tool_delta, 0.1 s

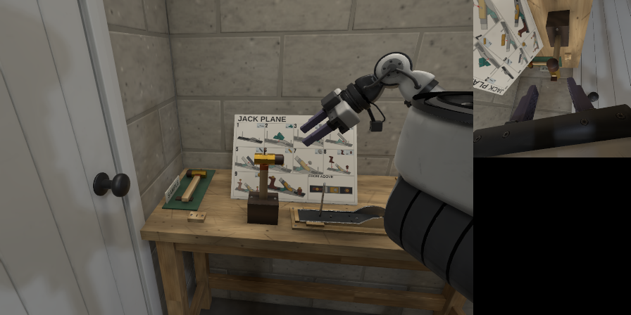R 177 197 613, -67 69 27, -12 27 -96, 50. Base. Camera 1294, -1 39 92, 100 1 0

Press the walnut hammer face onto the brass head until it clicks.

done
